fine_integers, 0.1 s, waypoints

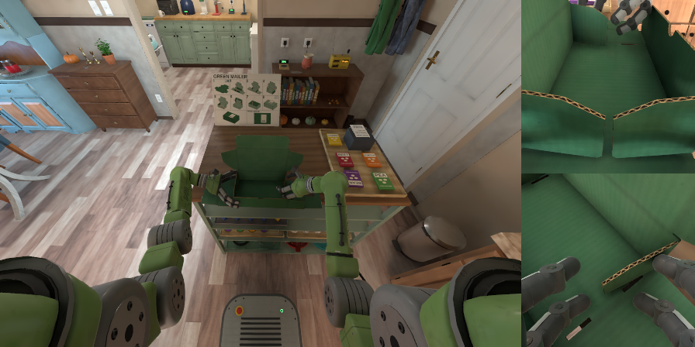R 557 -107 954, 47 51 -72, 76 -65 4, 60, tips 18 -30 146, 18 45 146, -18 30 147, -18 -24 146. L 560 92 931, -3 -95 -31, -100 3 0, 126, tips 18 80 139, 18 -82 140, -18 -80 141, -18 80 141. Base. Head 0 50. Camera 108 -1 1579, 64 0 -77, 0 -100 0
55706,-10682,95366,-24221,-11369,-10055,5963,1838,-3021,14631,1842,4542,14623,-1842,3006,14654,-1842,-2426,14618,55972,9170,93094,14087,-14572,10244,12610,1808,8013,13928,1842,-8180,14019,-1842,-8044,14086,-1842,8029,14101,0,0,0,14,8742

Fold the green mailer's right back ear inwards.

57857,-5709,94425,-23677,-11948,-9900,3726,1842,-3047,14647,1842,2235,14531,-1842,2958,14637,-1842,-3249,14629,56090,8398,92860,14155,-14440,10236,12543,1817,7529,14121,1842,-6288,14931,-1842,-5549,14891,-1842,4555,14994,-45,7,2,27,8742
